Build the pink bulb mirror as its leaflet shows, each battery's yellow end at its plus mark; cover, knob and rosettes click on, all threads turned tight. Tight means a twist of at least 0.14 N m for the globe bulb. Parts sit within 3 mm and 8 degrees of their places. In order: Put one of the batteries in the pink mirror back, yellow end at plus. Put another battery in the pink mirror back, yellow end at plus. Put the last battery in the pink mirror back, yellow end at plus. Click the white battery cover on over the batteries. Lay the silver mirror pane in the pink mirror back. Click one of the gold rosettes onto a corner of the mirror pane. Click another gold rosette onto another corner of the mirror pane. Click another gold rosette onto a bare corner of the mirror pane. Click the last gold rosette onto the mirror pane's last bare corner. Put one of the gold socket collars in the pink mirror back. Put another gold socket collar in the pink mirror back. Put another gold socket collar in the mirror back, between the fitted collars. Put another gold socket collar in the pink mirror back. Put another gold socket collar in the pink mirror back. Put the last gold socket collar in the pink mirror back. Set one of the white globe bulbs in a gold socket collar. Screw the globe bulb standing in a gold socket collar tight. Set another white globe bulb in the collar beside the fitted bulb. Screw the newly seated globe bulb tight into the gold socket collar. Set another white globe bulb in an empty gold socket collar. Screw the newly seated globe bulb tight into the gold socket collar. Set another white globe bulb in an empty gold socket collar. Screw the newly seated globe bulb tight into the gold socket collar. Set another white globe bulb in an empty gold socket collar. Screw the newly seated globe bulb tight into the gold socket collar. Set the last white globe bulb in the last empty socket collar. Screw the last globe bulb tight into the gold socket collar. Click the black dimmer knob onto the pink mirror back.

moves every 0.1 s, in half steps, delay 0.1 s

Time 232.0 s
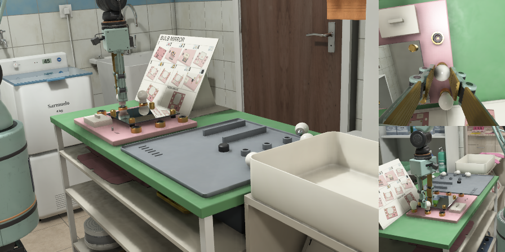C516 R433590673500600500486500599037e386402640

R498500500500582500500
R498500500500582500500
R498500500500582500500
R498500500500584500500
R498500500500584500500
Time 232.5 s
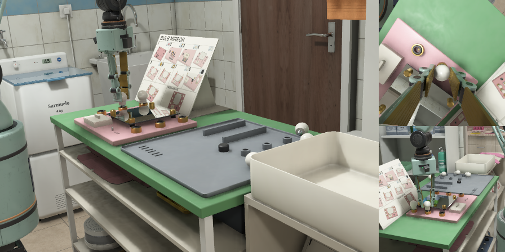C516 R433590673500600500552500585037e386402640

R498500502500582500500
R498500502500582500500
R498500502500582500500
R498500502500582500500
R498500502500584500500
